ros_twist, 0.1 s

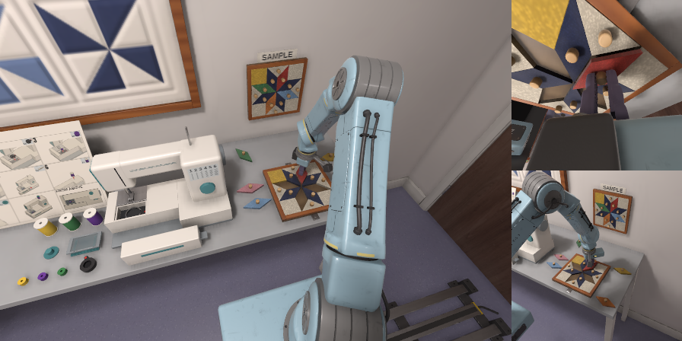R 551 -165 45, 0 1 -100, 71 -70 0, 13. Camera 16 164 717, 65 -18 -74, -27 -96 0

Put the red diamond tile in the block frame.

twist: {linear: {x: -0.002, y: 0.001, z: -0.021}, angular: {x: 0.00, y: 0.00, z: 0.00}}
gripper: {position: 0.010}
